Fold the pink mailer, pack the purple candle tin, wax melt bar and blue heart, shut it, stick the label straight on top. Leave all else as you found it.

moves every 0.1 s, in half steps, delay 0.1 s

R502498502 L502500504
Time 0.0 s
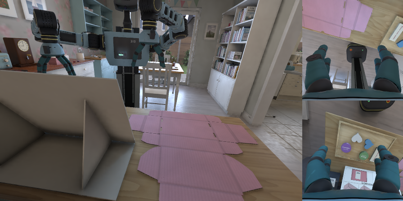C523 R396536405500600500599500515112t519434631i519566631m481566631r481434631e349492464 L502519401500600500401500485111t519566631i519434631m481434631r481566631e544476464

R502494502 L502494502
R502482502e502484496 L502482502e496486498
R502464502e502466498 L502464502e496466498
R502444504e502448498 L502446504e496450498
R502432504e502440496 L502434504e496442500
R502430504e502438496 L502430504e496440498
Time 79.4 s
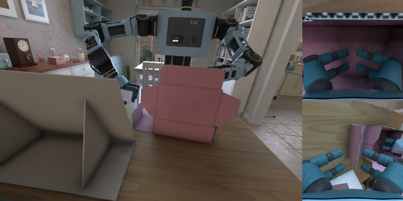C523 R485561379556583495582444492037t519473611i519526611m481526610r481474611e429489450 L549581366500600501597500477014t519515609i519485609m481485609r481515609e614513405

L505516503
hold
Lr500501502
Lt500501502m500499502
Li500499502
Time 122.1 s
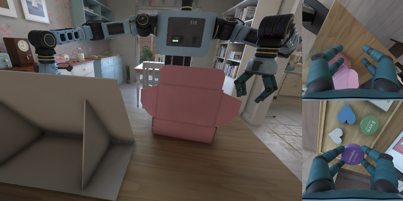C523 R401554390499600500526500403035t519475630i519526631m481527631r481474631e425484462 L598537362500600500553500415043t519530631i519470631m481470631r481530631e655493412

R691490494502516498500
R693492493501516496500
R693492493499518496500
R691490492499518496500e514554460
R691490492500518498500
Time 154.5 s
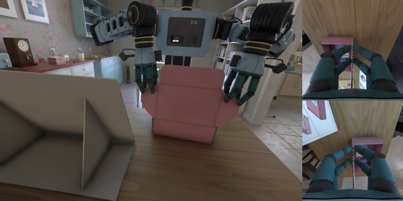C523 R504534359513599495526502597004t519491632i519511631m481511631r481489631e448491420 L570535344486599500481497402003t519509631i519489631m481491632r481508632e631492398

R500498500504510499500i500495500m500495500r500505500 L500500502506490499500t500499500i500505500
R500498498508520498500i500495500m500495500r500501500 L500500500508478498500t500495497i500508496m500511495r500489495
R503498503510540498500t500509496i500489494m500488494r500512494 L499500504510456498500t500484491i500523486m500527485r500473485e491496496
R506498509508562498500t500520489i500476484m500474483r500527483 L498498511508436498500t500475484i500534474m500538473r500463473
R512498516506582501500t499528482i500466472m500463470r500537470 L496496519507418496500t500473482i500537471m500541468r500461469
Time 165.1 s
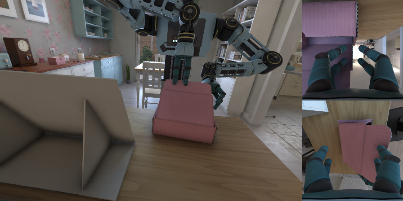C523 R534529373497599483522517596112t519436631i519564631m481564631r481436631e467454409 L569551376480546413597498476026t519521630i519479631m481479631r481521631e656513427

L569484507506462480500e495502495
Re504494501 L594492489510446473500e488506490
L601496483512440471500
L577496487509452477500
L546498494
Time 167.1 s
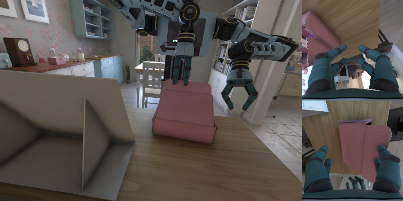C523 R534529373496599483522517596112t519436631i519564631m481564631r481436631e468453409 L584545354484587454578483440026t519521630i519479631m481479631r481521631e658494416

Rm500499500 L386488442530598495500
L368496452520600498500
L355502459514600499500
L351506466510600500500
Rm500501500 L355518475508596498500
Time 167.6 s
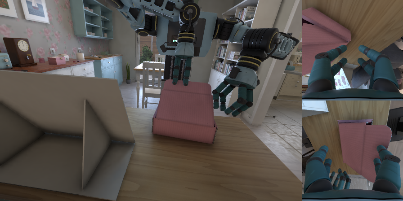C523 R534529373496599483522517596112t519436631i519564631m481563631r481436631e468453409 L565544344468594484532495405026t519521630i519479631m481479631r481521631e640494403

L368532487508588498500
L408556509504564499500
L450574524502538500500
L484576528
R503502505m500500499 L499564521
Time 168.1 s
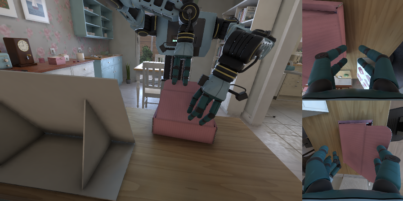C523 R534529373497599483522517596112t519436631i519564631m481564632r481436631e468452409 L542551342467594507480501402026t519521630i519479631m481479631r481521631e611494396

R509522521498500502500 L503542512
R511546539497500503500 L501522506
R514576552
R515596556 Lt500500501i500498501
R513600550
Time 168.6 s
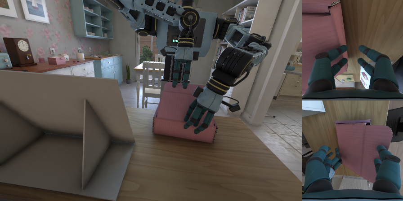C523 R535534377495598482522518596112t519436631i519564631m481564631r481436631e469454408 L542559344467594508478500403024t519521630i519481630m481479631r481521631e610498397

R509592539
R506584525m500500501e519538485 Li500498501
R504580516e520538487 Le495494497
R501572506e516538488
R500562498496498499500m500501500e514532491
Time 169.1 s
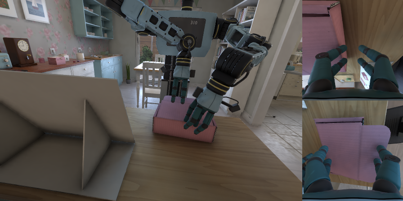C523 R537552383495598482522519596112t519436631i519564631m481563631r481436631e473462405 L542559344467594508478500402025t519521631i519480631m481479631r481521631e610498397

R497550495482498504500 Li500498500
R497540495467500507500
R498532498459500509500 Li500497500
R501526506459500509500i500498501
R503522512463500508500i500497501m500497501
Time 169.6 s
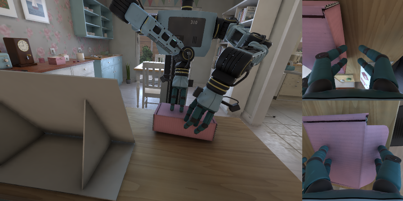C523 R536562383493595469521532592112t519436631i519566630m481567630r481436631e478466402 L542559344467594508478500403025t519521631i519480631m481479631r481521631e610497397

R504520516465500508500
R503514512473500506500i500496502m500496501 Li500496501
Ri500496502m500495501
hold
Ri500496502m500496502
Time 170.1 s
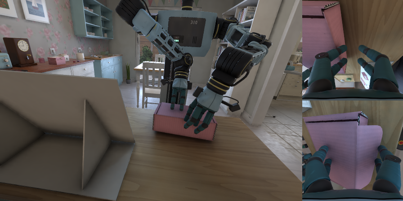C523 R537564385489589455519546586112t519436631i519566630m481566630r481436631e483469401 L542559344467594508478500403025t519521631i519480631m481479631r481521631e610497397

R497504497494500501500i500496502m500496502
Ri500495502 Li500495501
hold
L500500500
L500488500i500495502
Rm500496502 L500476500
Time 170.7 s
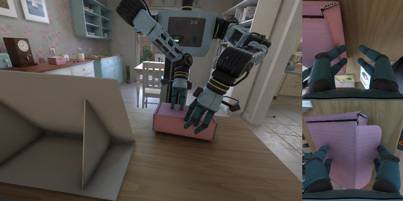C523 R537564385490588454519547586112t519436631i519565631m481564631r481436631e483469401 L542559344467594508478500403026t519521631i519479631m481479631r481521631e610497397

L501466506
Ri500495501 L503464514
R500502498i500496501 L505476521i500501499
Rm500497501r500501500 L506490525i500503499
L505504521i500503499
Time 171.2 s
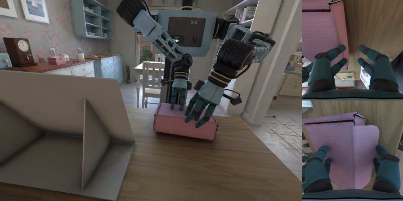C523 R537565385489588453519548586110t519435631i519562632m481563632r481435631e484469401 L542554345467594507478500402028t519521631i519477632m481479631r481521631e613496396

Ri500502499m500499500 L501512512
Ri500503499m500502499 L499516504
Ri500504499m500503499 L500520498
L500522498
L500522500
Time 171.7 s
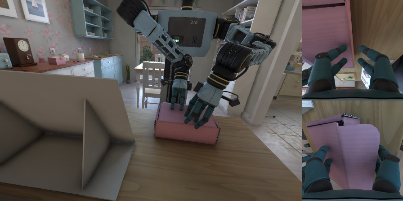C523 R537565384489587452519549585112t519435631i519563631m481563632r481436631e484469401 L543556347467594508478500402026t519521631i519479631m481479631r481521631e615497397

L500524500
hold
hold
Li500499502
hold
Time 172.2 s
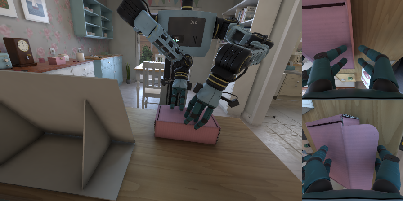C523 R537565385489587452519549585112t519435631i519565631m481564632r481436631e484469401 L542557347468594509478501402025t519521631i519480629m481479631r481521631e613497397

Li500499503
L502514498
L502502498
L501490496i500499503
L509486486497492503500i500499503
L515486476497484503500
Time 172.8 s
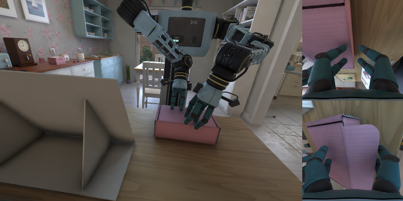C523 R537565384489587452519549585112t519435631i519565631m481564631r481436631e484469401 L543556347468594509478501402027t519521631i519478632m481479631r481521631e613497397

L515494476498484502500
L510502481i500501499
Rm500499500 L504512491i500501498
L501516496
L500518500
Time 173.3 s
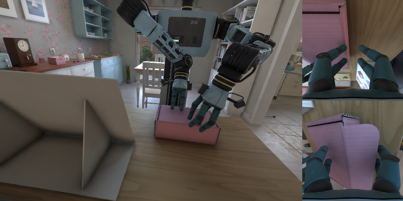C523 R537565384489587452519549585112t519435631i519565631m481564631r481436631e484469401 L545556342466594506485501401026t519521631i519479632m481479631r481521631e614497397

R500500502502498500500 L500520502
R499496506512492497500
R500490510521486495500
R497482507534486494500 L502518498i500499502
R498476502541490493500
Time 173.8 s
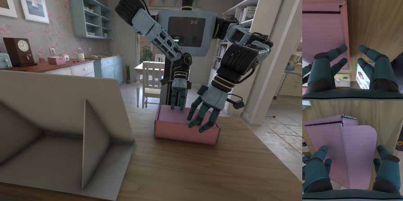C523 R537564386493591459515542590112t519436631i519564631m481564631r481436631e481467402 L544557343467594506486501401025t519521631i519480629m481479631r481521631e612497397

R500474490543494492500 Li500498503
R500474482539498493500
R500474473527500494500
R497478470 Li500497503
R497484476 Li500497504
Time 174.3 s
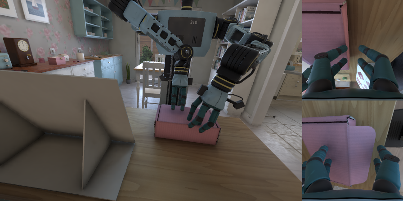C523 R537559384497598480514521597112t519436631i519564631m481564631r481436631e475464403 L544557342467594506486501401024t519521631i519481630m481479631r481521631e612497397

hold
Li500496504
hold
hold
Li500496503
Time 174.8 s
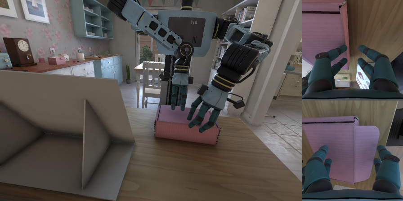C523 R536558382497598481515519597112t519436631i519564631m481564631r481436631e474464404 L545557342467594506486502401025t519521631i519480631m481479631r481521631e612497397

hold
R502502498 Li500496503
R503502495
hold
hold
Li500495503
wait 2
R499510494
R499518488496500501500
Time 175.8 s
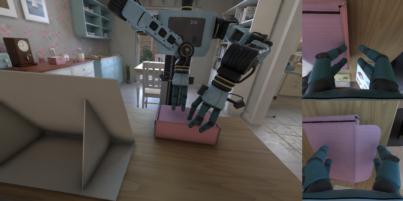C523 R537558381497598481515519597112t519436631i519564631m481564631r481436631e474464404 L545557342467594506486502401025t519521631i519479631m481479631r481521631e612497397

R498526484482500504500
R499530486468500505500e531502493
R499526496462500506500e533502493 Le507506503
R501522504462500504500i500499500 Li500495503
R503520514464500506500
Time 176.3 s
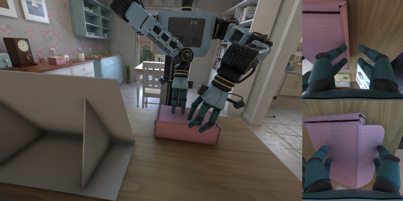C523 R536562379494594465514535593112t519436631i519565631m481564631r481436631e478465403 L545557342467594506486501401025t519521631i519479631m481479631r481521631e612497396

R504520516466500506500 Li500494503
R503516512474500504500
hold
Ri500497501
hold
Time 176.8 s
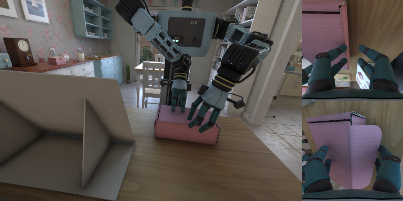C523 R537565381493587452513549586112t519436631i519566630m481566630r481436631e483468402 L545557342467594506486502401026t519521631i519479631m481479631r481521631e612496396

Rm500497501
Ri500497501
hold
R499496494506500499500i500497501m500497501
R498492492510500498500i500496501
R498486490516500498500m500496501
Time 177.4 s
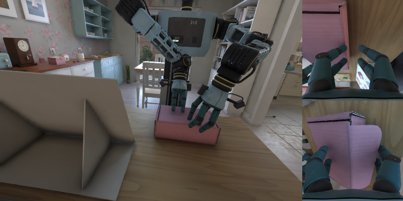C523 R537564381493588453513547587112t519436631i519565631m481565630r481436631e482467402 L545557342467594506486501401025t519521631i519480631m481479631r481521631e612496396

R500480490518500498500i500496502m500496502
R499474486520500498500 Li500492502
R498468482524500497500m500496502
R497466476526500496500 Li500489503
R496464472528500496500 Li500486504
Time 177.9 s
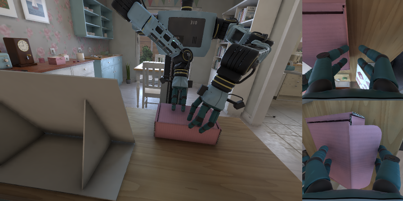C523 R536561380494593464514536592112t519436631i519565631m481565631r481436631e479464403 L544557342467594506485501401020t519521631i519485629m481479631r481521631e612496396

R496462466520500496500i500495501 Li500483505
R496462462 Li500480506
R497464460498500498500m500494502 Li500476506
R495468460486500501500i500494502m500493502 Li500473507
R495474458472500504500m500492502e509478502 Li500470507
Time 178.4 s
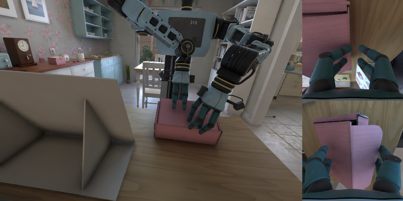C523 R535553373496596472514528595112t519436631i519566630m481567630r481436631e475460404 L544557341466594505485500401014t519521631i519491627m481479631r481521631e612497397

R495478460462500506500i500493503e516476500 Li500467507
R497478468450500507500m500492502 Li500465506
R499478480446500508500i500494502m500493502 Li500463506
R502482489458500505500 Li500462505
Li500463504
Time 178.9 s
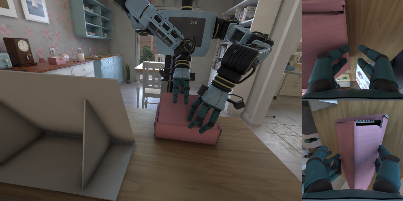C523 R535549368492585448512553584112t519436631i519566631m481566630r481436631e478457404 L544557342466594505485500401019t519521631i519486629m481479631r481521631e612496396

R500494492486500501500m500492503 Li500461504
Ri500491503m500490504 Li500460504
hold
Ri500489504m500488504 Li500459503
Ri500488504m500487504 Li500458503
R501500496i500487504m500486504
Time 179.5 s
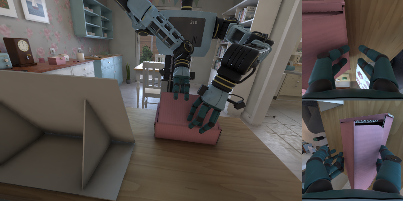C523 R534548368492582444512557581112t519436631i519568630m481568630r481436631e479456404 L544557341467594505485500401020t519521631i519485629m481479631r481521631e612496396

R502500500 L502518510i500457502
R502500502i500486504m500486504 Li500456502
R503498503m500486504 L503516512
R502496502i500487504 Li500456501
R502492500m500486504 L503516514i500455501
Rm500487504
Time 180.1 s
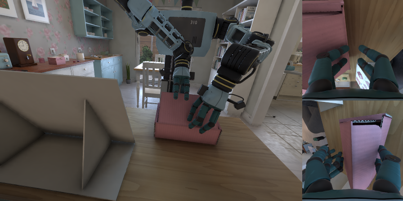C523 R535548369492582443512557581112t519436631i519564631m481564631r481436631e479456404 L544557341467594505485500401021t519521631i519484629m481479631r481521631e613496396

Li500456501
hold
hold
R502498500 Li500455500
R503498503i500490503
R504498507m500488504
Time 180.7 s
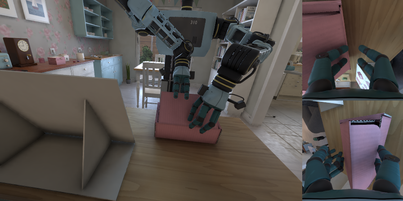C523 R535548370492582443511557581111t519436631i519563632m481564631r481436631e479456404 L545557341467594505485499401022t519521631i519483629m481479631r481521631e613496396

R504500507i500491503
R503500503
Ri500493502 Li500459500
Rm500489503 Li500461500
Li500462501
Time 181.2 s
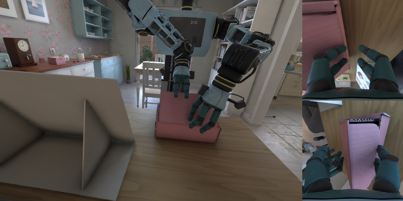C523 R535548371492582443511558581110t519436631i519562632m481563632r481436631e479456404 L545557342467594505485500401027t519521631i519478629m481479631r481521631e613496396

Ri500494502m500490503 Li500463501
Li500464501
R500498498i500495501m500490502 Li500465502
R500498502
R502496508i500495501m500490502 L498516511i500466502
R501494506i500496501m500491502 L498516511i500468502
R501492506i500502499 L500506508i500482500
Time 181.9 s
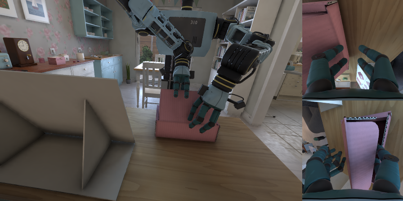C523 R535548372492582443511558581108t519436631i519559633m481560632r481436631e479456404 L545558342467594506485501401040t519521631i519465633m481479631r481521631e613497397

R500490502i500505498m500496501 L500502510i500493500
R500488502m500498501 L501502512i500499501
Ri500504499m500499501 Li500504501
Ri500502500m500500501 L500502508i500507500
Li500509499
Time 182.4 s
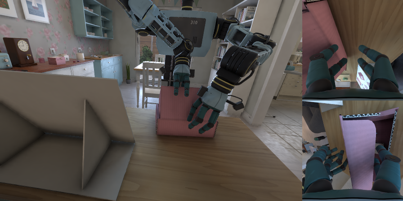C523 R535546372492581442511558581111t519436631i519563631m481560632r481436631e479455405 L545558343466594506485501401045t519521631i519459634m481479631r481521631e614497397

Rm500499500 Li500511499
Rm500499500 Li500510498
Li500509498
Rm500501500 Li500507498
Li500505499
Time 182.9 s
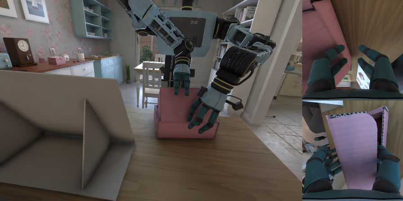C523 R535546372492581443512558581112t519436631i519564631m481561632r481436631e479455405 L545559344466594505485500401030t519521631i519475632m481479631r481521631e615497397

Li500503499
R499498504m500501500 L498498502i500501500
Rm500501499
Li500499500
hold
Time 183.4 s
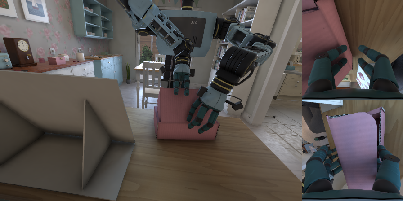C523 R535546372492581443512558581112t519436631i519564631m481563632r481436631e479455405 L545558344466594505485500401025t519521631i519480631m481479631r481521631e615497397

hold
R500500502
hold
R504500507504494499500
R505500515510482500500
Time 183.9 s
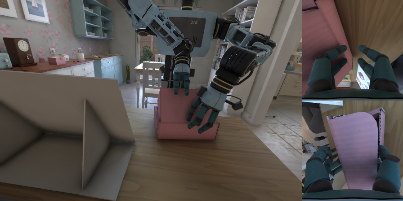C523 R535546372492581443512558581112t519436631i519564631m481564631r481436631e479455405 L544558344466594505485500401026t519521631i519479631m481479631r481521631e615497397

R508496525524472499500
R507488531539468499500
R506482527553472498500
R505474511561482498500
R506474499561490498500
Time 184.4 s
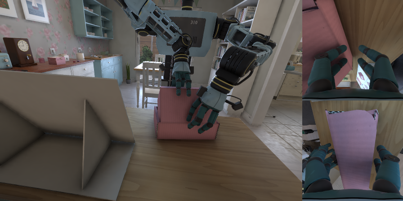C523 R536545377499590456499544590112t519436631i519564631m481564631r481436631e474452407 L544558344466594505485500401026t519521631i519479631m481479631r481521631e615497397

R506476488555496500500
R506482490543498499500
hold
hold
R500498502
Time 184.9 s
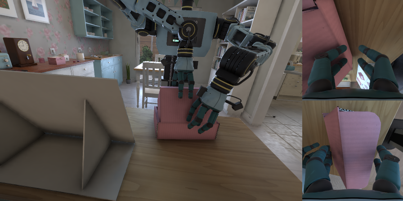C523 R537541376501599489495511599112t519436631i519564631m481564631r481436631e472454407 L544559344466594505485500401026t519521631i519479631m481479631r481521631e615497397

hold
hold
hold
R505478503
R507456505e504478507
R512440506
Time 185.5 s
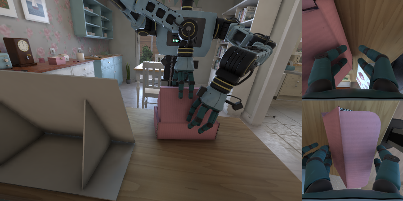C523 R537541376501599490495510599112t519436631i519564631m481564631r481436631e472454407 L544558344466594505485500401026t519521631i519479631m481479631r481521631e615497397

R512438506
R509454504
hold
hold
hold
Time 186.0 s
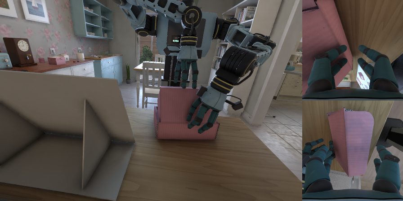C523 R539531376501599490495510599112t519436631i519564631m481564631r481436631e472449409 L545558344466594505485500401026t519521631i519479631m481479631r481521631e615498397

R500498502
hold
Rt500508500r500503500
Rt500517502r500510502
Rt500532503r500518504
Rt500531501r500518504
